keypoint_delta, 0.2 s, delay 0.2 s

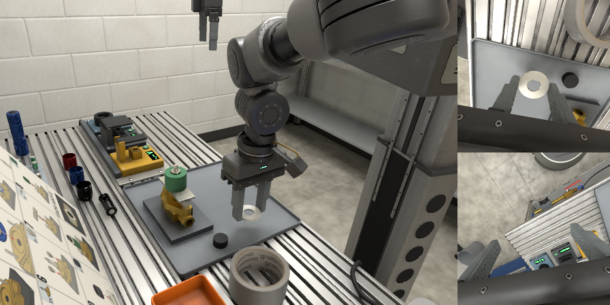R -48 196 1011, 0 100 0, 29 0 -96, 110. L 64 409 531, 0 100 0, -83 0 -55, 45. Base. Camera 1325, 3 48 88, 100 -6 0

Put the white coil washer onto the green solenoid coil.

R500500500 L456412509505500501497500496 B500500500
